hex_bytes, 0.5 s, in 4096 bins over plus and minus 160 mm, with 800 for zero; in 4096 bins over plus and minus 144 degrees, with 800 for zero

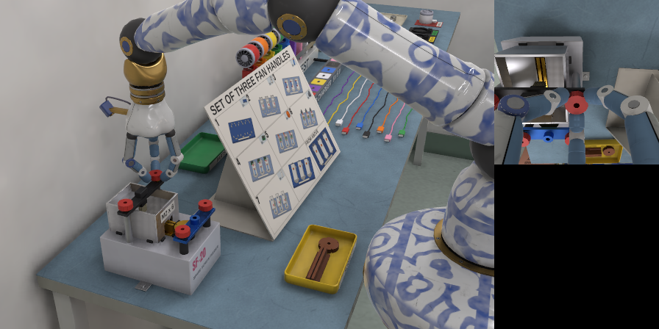R -170 550 954, 1 100 1, 79 -1 61, 20, tips 0 -18 146, 15 9 146, -16 9 146. Base. Camera 714, 0 49 87, 100 0 0

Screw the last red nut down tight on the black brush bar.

8008027EA7FE7FDAB3F738008008007F07FF7FD800800800800800800
